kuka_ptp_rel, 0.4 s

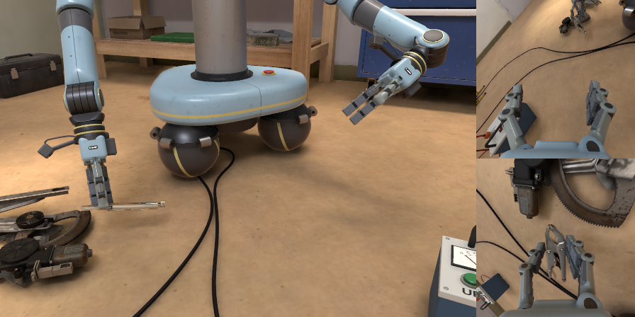R joints -3 25 67 41 -17 -103, 287 -467 85, 42 -7 -90, -90 11 -43, 39. L joints 39 0 56 63 -82 35, 527 42 265, -2 -88 -48, -80 30 -52, 104. Torso joints 41. Camera 1051 -584 502, -78 47 -41, 53 85 -2

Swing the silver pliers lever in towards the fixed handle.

R: PTP_REL {A1 8.52, A2 1.90, A3 -12.03, A4 0.85, A5 -14.67, A6 15.58}
R: GRIP(27.3)
